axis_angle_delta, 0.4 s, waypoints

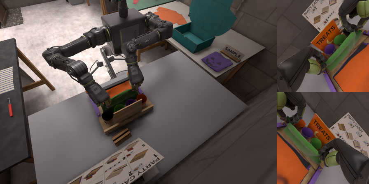R 509 -386 129, 7 -1 -100, 95 30 7, 0, tips 16 43 122, 23 56 125, 6 57 124, -10 43 56, -22 42 51. L 500 -205 129, 7 0 -100, -97 24 -7, 0, tips 16 -43 122, 23 -56 124, 6 -56 124, -10 -43 56, -22 -42 51. Base. Camera 874 -416 725, -47 30 -83, 53 85 1

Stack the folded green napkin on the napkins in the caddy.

right position: -7.5 0.2 -4.2; rotation: -0.01 -1.00 0.10 1.8; thumb: 0.0 0.8 -0.3; index: -0.1 -0.5 -0.2; middle: 0.0 -0.4 -0.2; ring: 0.0 0.0 0.0; little: 0.1 -0.1 0.1
left position: -7.4 0.2 -4.2; rotation: 0.12 -0.99 0.03 2.1; thumb: 0.0 -0.8 -0.3; index: -0.1 0.5 -0.2; middle: 0.0 0.4 -0.2; ring: 0.0 0.0 0.0; little: 0.1 0.0 0.0
